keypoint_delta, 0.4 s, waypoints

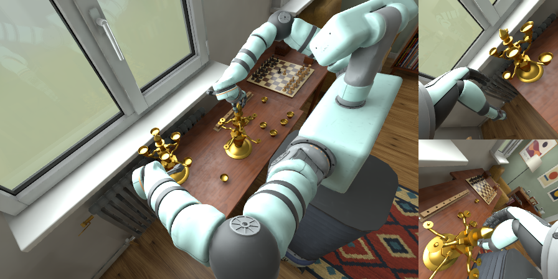R 59 608 633, 0 100 0, 64 0 77, 25, tips 11 21 104, 20 58 105, 6 58 105. L -250 595 288, 1 100 0, 76 0 -65, 70, tips 12 2 105, 20 -80 105, 5 -80 105. Base. Camera 909, -9 79 61, 99 11 0

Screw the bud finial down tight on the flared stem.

R501500501497501535500501463t504515496i499494499m500493498 L500500500504499498497499504t500501500i500500500m500500500 B500500500
